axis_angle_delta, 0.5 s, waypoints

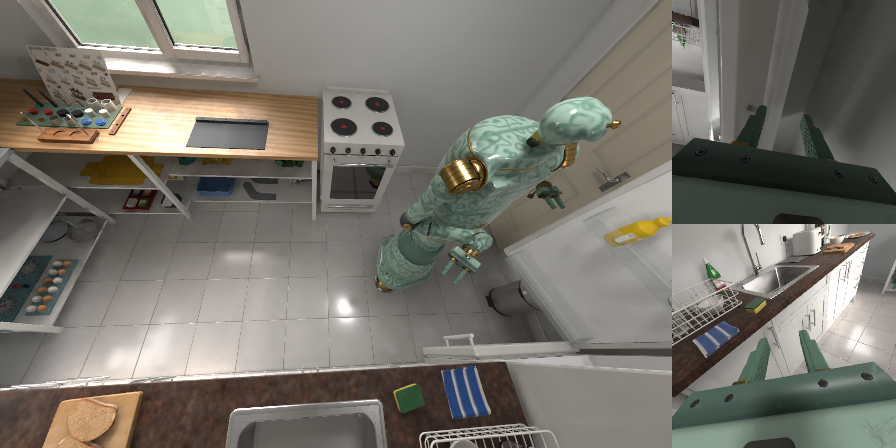R 308 -276 225, 46 -84 -30, -87 -49 2, 42. L 140 609 151, 97 -25 1, 25 97 -1, 48. Base. Camera 382 -866 1081, -44 23 -87, 32 94 9

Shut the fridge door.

right position: 0.0 0.0 0.0; rotation: -0.01 0.33 -0.94 0.1
left position: 0.0 0.0 0.0
base: -3.7 -0.7 -7.9
